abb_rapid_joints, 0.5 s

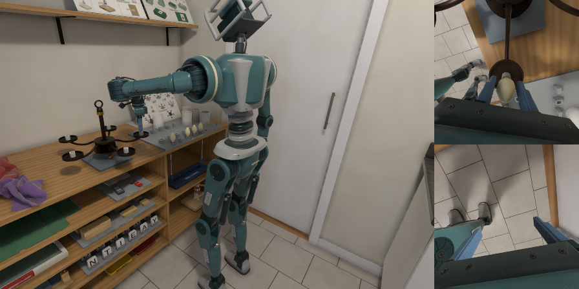R joints 1 26 -84 34 -155 9 60, 83 -329 482, 0 0 -100, 0 -100 0, 110. L joints 77 42 -90 87 -99 80 -69, 507 226 959, -1 0 -100, 91 -42 0, 43. Torso joints 501. Base. Camera -626 871 1421, 60 -69 -41, -74 -67 5
T_ROB_R: MoveAbsJ [1.4,26.3,-84.0,34.2,-155.0,9.0,59.6], vmax, fine, tool0;
T_ROB_R: g_MoveTo 110.0;
T_ROB_L: MoveAbsJ [77.0,42.3,-90.5,86.8,-98.8,80.5,-69.3], vmax, fine, tool0;
T_ROB_L: g_MoveTo 43.1;
Set_torso [500.6];
Set_base [0.0,0.0,0.0];

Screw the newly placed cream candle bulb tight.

T_ROB_L: MoveAbsJ [75.6,42.5,-88.5,87.0,-99.7,81.2,-38.9], vmax, fine, tool0;
T_ROB_L: g_MoveTo 29.9;
